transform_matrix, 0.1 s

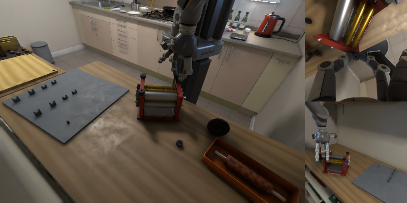R 322 279 163, 0 1 -100, -17 -98 -1, 19, tips 0 -22 175, 30 126 155, 0 20 177, -30 126 155. Base. Camera 745 682 480, -45 -62 -65, -84 54 7
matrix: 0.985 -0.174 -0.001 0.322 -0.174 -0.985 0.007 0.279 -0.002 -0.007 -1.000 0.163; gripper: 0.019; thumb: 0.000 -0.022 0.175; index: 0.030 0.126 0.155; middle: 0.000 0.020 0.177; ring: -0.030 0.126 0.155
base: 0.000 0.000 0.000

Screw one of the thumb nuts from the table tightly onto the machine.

matrix: 0.829 -0.560 -0.001 0.322 -0.560 -0.829 -0.002 0.280 0.000 0.002 -1.000 0.162; gripper: 0.004; thumb: 0.000 -0.006 0.169; index: 0.030 0.126 0.156; middle: 0.000 -0.007 0.166; ring: -0.030 0.126 0.156
